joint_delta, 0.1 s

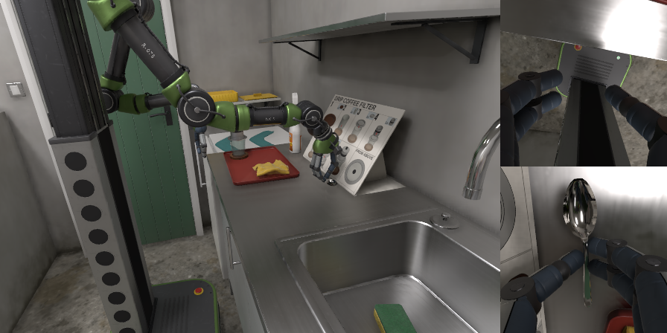R joints -5 25 62 7 -48 169, 677 -162 41, -1 0 -100, -97 -23 1, 2, tips 0 -8 146, 12 11 147, -12 11 147. L joints -7 -33 128 38 -83 106, 263 130 83, 0 0 -100, 17 -99 0, 40, tips 0 29 146, 12 -28 147, -12 -28 147. Torso joints 816. Base. Camera 306 -1042 453, 12 92 -36, 99 -15 -6

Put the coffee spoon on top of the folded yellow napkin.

R499498508499493502498t500506498i500495498m500496499 L500500500500500500501t500500500i500500500m500500500 B500500500
